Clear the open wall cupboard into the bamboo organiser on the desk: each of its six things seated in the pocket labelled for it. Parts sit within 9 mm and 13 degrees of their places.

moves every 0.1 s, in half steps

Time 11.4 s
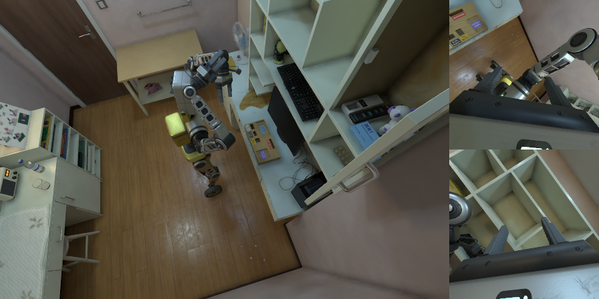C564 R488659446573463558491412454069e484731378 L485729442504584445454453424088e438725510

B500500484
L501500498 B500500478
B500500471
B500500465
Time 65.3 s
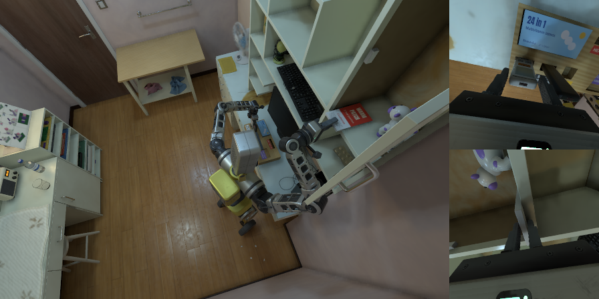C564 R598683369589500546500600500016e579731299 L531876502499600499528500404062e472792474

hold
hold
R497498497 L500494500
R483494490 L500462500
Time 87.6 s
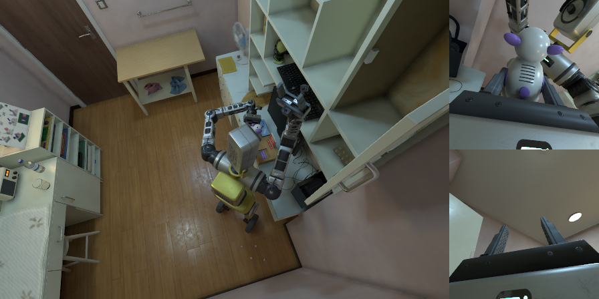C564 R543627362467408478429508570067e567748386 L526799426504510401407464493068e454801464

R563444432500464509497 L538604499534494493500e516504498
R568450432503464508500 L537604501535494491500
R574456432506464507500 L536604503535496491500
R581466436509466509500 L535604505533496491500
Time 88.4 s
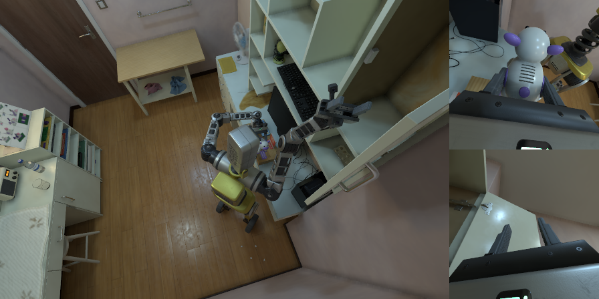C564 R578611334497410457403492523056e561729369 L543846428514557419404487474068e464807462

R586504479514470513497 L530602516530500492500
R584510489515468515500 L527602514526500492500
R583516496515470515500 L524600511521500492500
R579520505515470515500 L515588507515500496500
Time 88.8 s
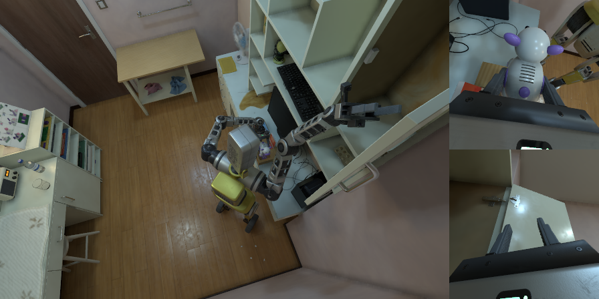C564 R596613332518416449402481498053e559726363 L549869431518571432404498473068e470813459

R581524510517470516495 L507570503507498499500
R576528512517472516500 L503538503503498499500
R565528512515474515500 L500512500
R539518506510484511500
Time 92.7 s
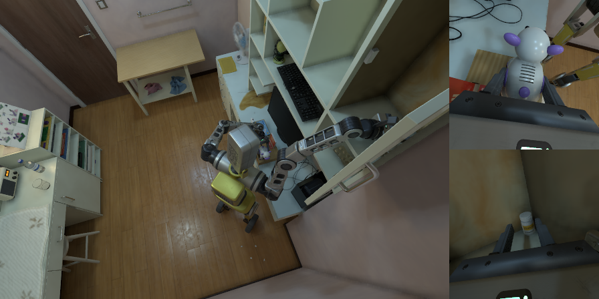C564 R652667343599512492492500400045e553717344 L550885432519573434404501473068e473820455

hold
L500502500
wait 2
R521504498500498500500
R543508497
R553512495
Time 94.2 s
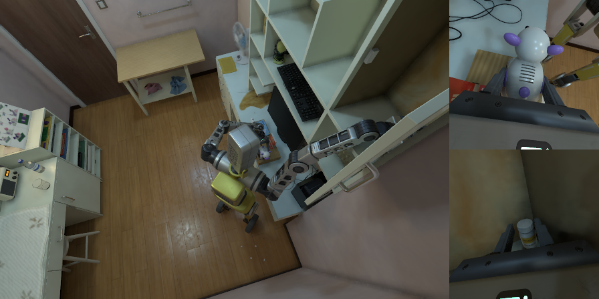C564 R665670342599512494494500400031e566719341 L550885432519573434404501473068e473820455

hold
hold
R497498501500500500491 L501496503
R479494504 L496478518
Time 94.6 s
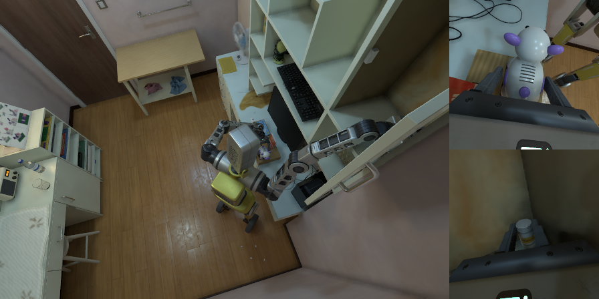C564 R665669342599512494494500400031e566719341 L550885432519573434404500473086e473820455

R457486509501500498500 L489458534
R438476531501494494500 L484444541501498498500
R435470556500488489500 L483436534499498493500
R456468583501482483500 L481430507498498486500e451470522
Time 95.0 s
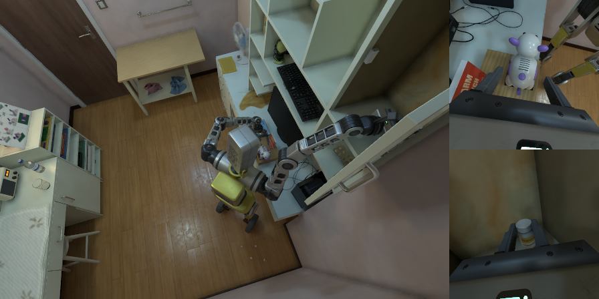C564 R652664351600506501501501400031e555718344 L547872440523572434404504472086e468815459

R477464599501478478500 L480426480496498479500e432472520
R480458594495476476500 L481426465496498474500
R472452573489478475500 L481428459497496472500
R455448532479482478500 L481428459497496472500
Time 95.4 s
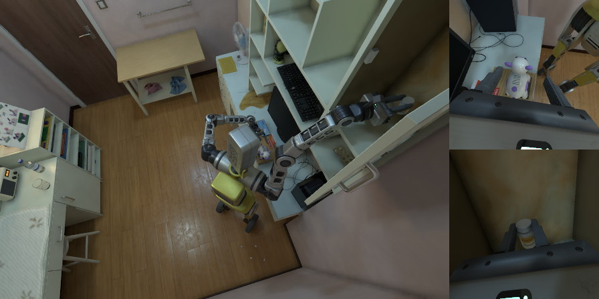C564 R647655370598489518517493402031e552719348 L542855432538565434408523469086e452810462

R443448490471490481500e472492483 L480426461495498472500
R439452455467496485500e475494487 L482426468497498472500
R437458439466500489500e484498491 L482428477497498472494
R432460437465502486500e487500494 L484428486498498471500
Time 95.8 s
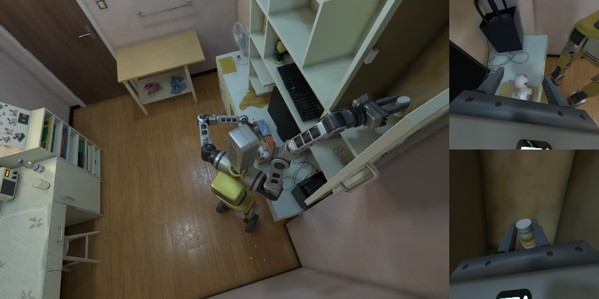C564 R633644359596483524517467407031e547717345 L538839426552554434415541467080e439808461

R427458439466502483500e487500494 L485426495498498471496
R422458443470500480500e486500496 L484426502500498471500
R420458449471498476500e485500500 L484428506500498471496
R417460456474496471500e482500501 L485428513500498471500
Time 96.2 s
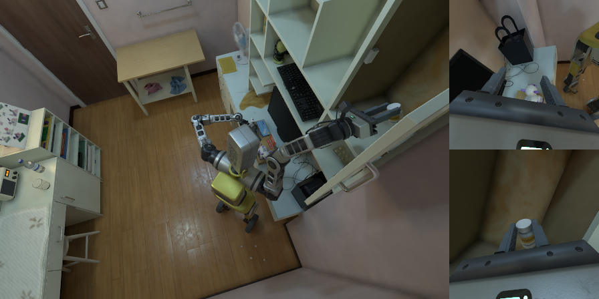C564 R615635347592474529510444418031e544717344 L535822426564541435427559465072e429806459

R416460462477496468500e482500501 L487428518502498472496
R415462469482494468500e483500503 L488428523502498472500
R422468478485494469500e487500505 L488432523502500472500
R453480488491496481500e504502506 L493460515501500483500
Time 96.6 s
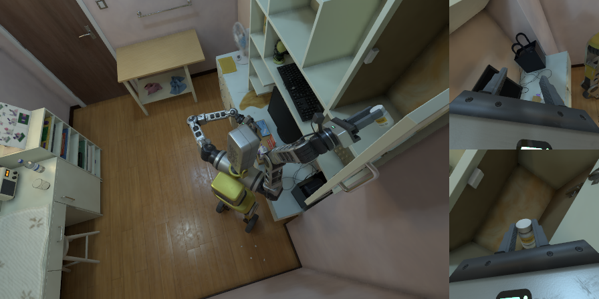C564 R597627341583458537498432426031e540718345 L532807431572528436441574466068e422804456

Re521500507 L499488506
R505500502e527500508
Re528502506
Re529502504
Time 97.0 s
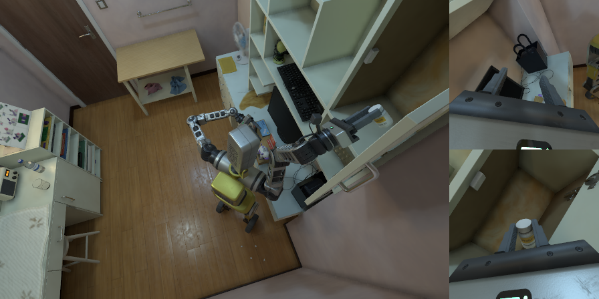C564 R597627341582457537498432427031e545718346 L532807431572527436442574466068e422804456

Re530502502 L498500499
Re529502500
Re529502498
R497498501499500497500e526502501 L499496502501500498496
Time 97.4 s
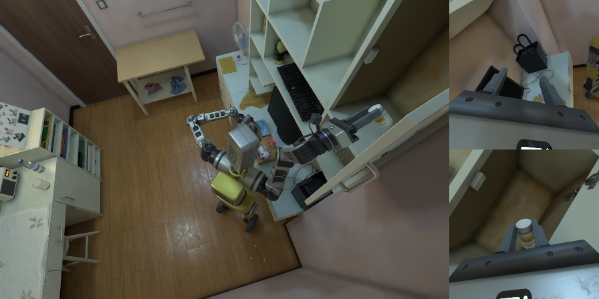C564 R597627341582457537498432427031e552718346 L532807431572527436442574466068e422804456

R471494507498498486500e511506520 L494472513501500487500
R440488517496498470500e495512546 L489444524502498477492
R428490538499502462500e492526576 L486428531502498472500
R436498559507504464500 L484422530502498472495
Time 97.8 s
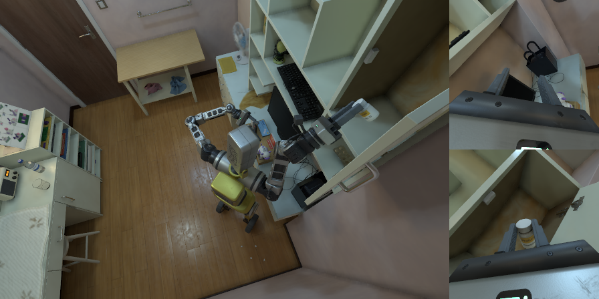C564 R585625347571440537483434427031e552721356 L529794436577515438456583466056e420804455

R455510581512506468500 L485420528500498471500
R466518590518508471500e520570608 L485418524500500471496
R473524593520510474500e546580593 L483418523500500471500
R479528596520510474500e561584574 L485416519500500471496
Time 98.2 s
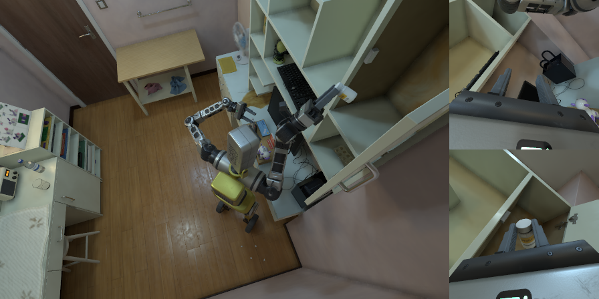C564 R577630367558422524465450421031e557736379 L526776442579498438475591466048e419804455

R479532596518508475500e554584561 L484414517497500472500
R475536594516508474500e549582548 L481412513497500472500
R466540590512510473500e539580540 L480414511497500472500
R459544587509510471500e534576531 L481414507496502474500
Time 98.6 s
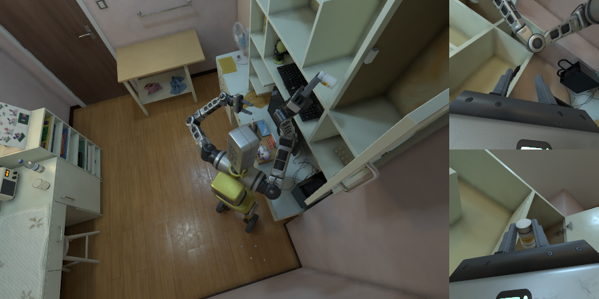C564 R570639388541410511451467419031e568755390 L522756445576481438494593465048e421804456

R452550582505512469500e537570521 L480412504495502476500
R448554577501512468500e529570518 L479412502495502476500
R440558570495512467500e522564514 L478414499495502478500
R434560565492514468500 L479414497495504478500
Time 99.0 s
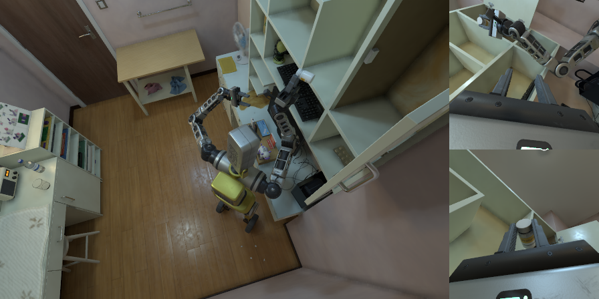C564 R557651404518402509437481425031e574770394 L517737445570466438510592461048e426802458

R433560557491516467500 L480414495495504478500
R433560551486516467500 L481414494495502478500e527484512
R433562547485514469500 L482414492494502480500e526476511
R429562545485514469500 L483414490494504480500
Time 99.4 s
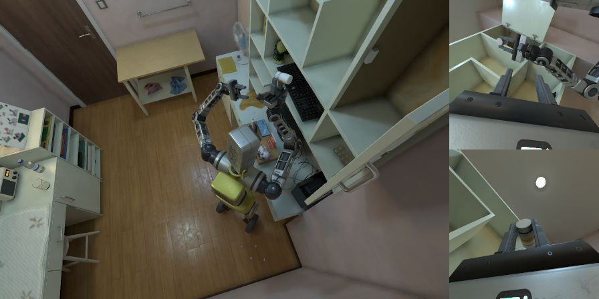C564 R542665416496402518425491434031e579780394 L513717443562453437524587457048e432798461

R429564547483516468500 L485414489494504480500
R428568549483516470500 L489416486496502480500
R427570550484514471500 L497422481496502485500
R426568552485512474500 L504432477495502487500
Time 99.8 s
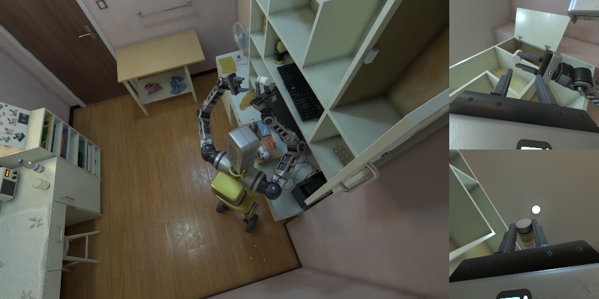C564 R528679425479407530418500443031e585783391 L511701440555444438533583454048e442792464

R435564552487510479500 L505460485
R446554546491508485500 L502488495
R467532529495504491500
R489510510
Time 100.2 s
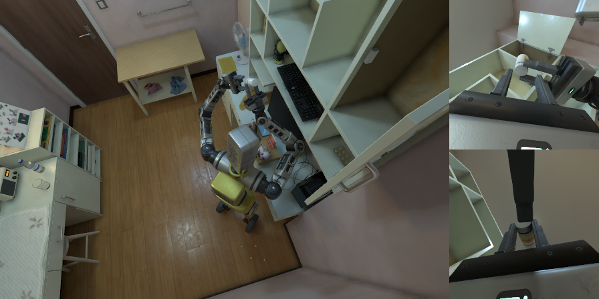C564 R516690435470412538415507448031e584784392 L511696439552441438535581453048e445789464

R500500500
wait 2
R500500500
hold
L499500502
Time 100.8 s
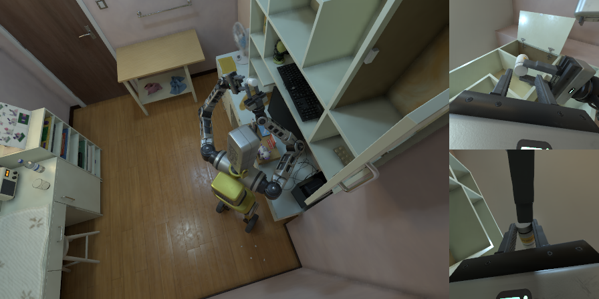C564 R516690435470412538415507448031e584784392 L512696438552441438535581453048e445789464

hold
hold
hold
L515480485
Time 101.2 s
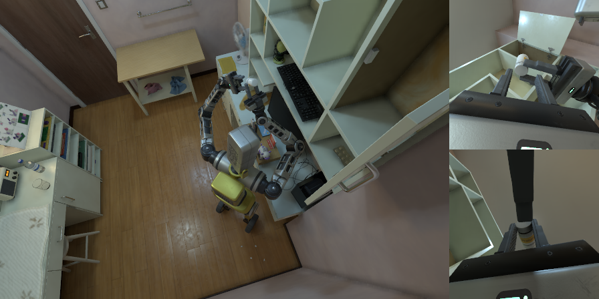C564 R516690435470412538415507448031e584784392 L512696438553441438535581453048e445789464

L529462474498500499500
L530464472
L521474479e512476499
L509486489
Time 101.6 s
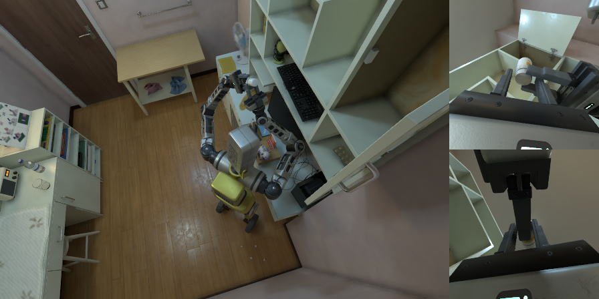C564 R516690435470412538415506447031e584784392 L517689433552441439536580452048e450783464

hold
hold
L500502500500500500477
hold
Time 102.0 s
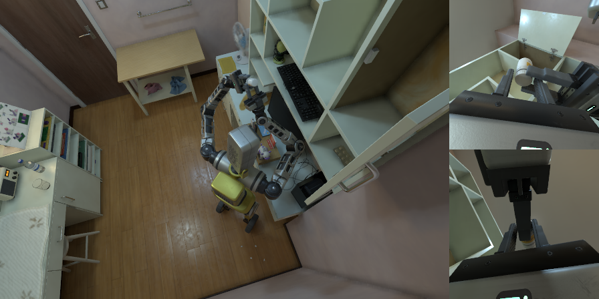C564 R516690435470412538415507447031e584784392 L517688433552440439536580452032e450782464

hold
hold
R500498500500500500513
hold
L500500500500500500490
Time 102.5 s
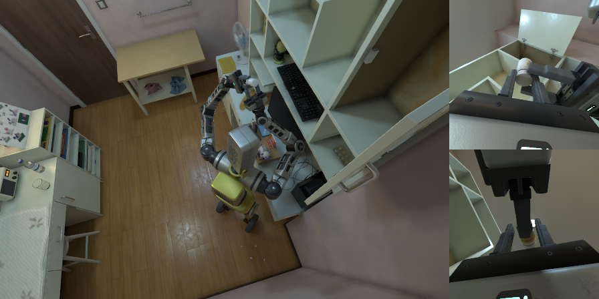C564 R516690435470412538415507448044e584784392 L517689433552441439536580452032e450782464

R500500500
R501504498 L498500504
R505518494 L485508519
R512534488 L470518537
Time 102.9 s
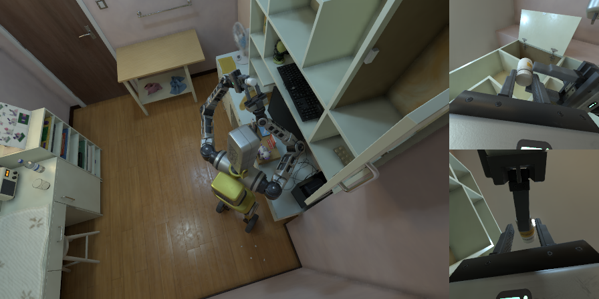C564 R517692434470412538415506447044e585785392 L516689434552441439536580452032e449783464

R514542484 L459538552503498503500
R515544481e519542487 L458560560505498509500
R515544481e517542486 L469580554512496518500e437524489
R515544481e515542485 L486594542516494527500
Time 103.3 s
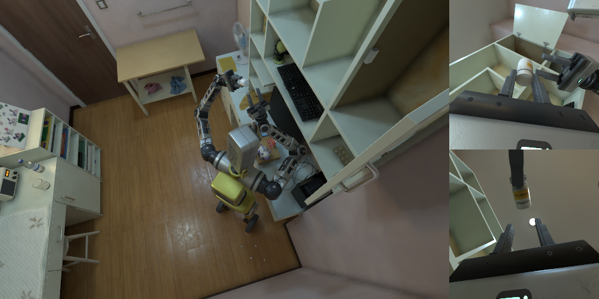C564 R520703429470412538415506448044e590794389 L508705448560450437529586458032e438790463

R516546479 L496596533519492531500
R515542481 L501598531519492531500
R509524489 L503598528519492531500
L503600523518490532500
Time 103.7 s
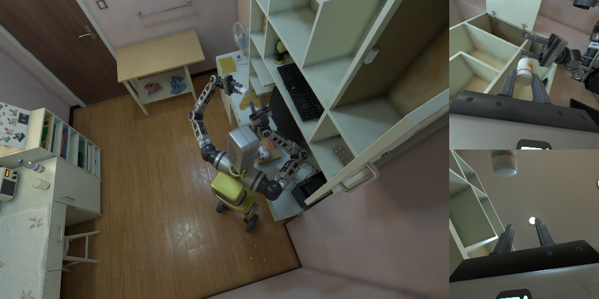C564 R523710426470412538415506448044e593802385 L508727454573475436509596473032e428792460

R497500501 L505602518518490532500
L508606512518492532500e464504484
L512606508518492532500e467498485
L513608501518490532500
